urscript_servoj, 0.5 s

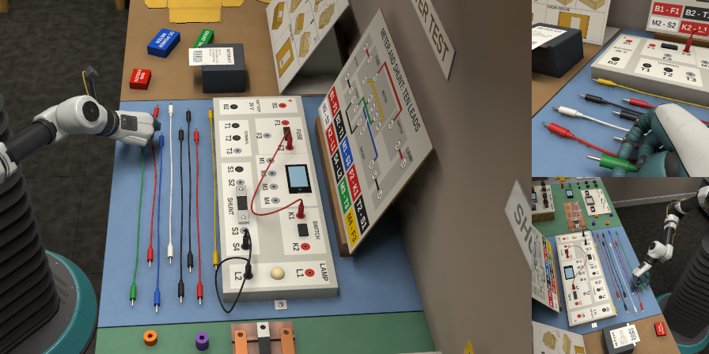R joints -36 32 119 -6 -38 89, 334 -341 24, 39 36 -85, 71 -71 3, 1, tips 18 34 106, 19 56 108, 6 45 64, -10 42 57, -22 41 51. Torso joints 461. Base. Camera -481 -1370 1131, 56 45 -69, 65 -76 3
servoj([-0.6269, 0.5646, 2.0744, -0.1032, -0.6650, 1.5490])
rq_move(252)
set_thumb([0.018, 0.034, 0.106])
set_index([0.019, 0.056, 0.108])
set_middle([0.006, 0.045, 0.064])
set_ring([-0.010, 0.042, 0.057])
set_little([-0.022, 0.041, 0.051])
set_torso([0.461])
set_base([0.000, 0.000, 0.0000])

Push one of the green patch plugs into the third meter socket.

servoj([-0.5753, 0.7500, 2.1185, -0.0231, -0.8626, 1.5400])
rq_move(254)
set_thumb([0.018, 0.043, 0.102])
set_index([0.020, 0.048, 0.104])
set_middle([0.007, 0.045, 0.064])
set_ring([-0.010, 0.043, 0.056])
set_little([-0.021, 0.041, 0.051])
set_base([0.000, 0.000, 0.0001])
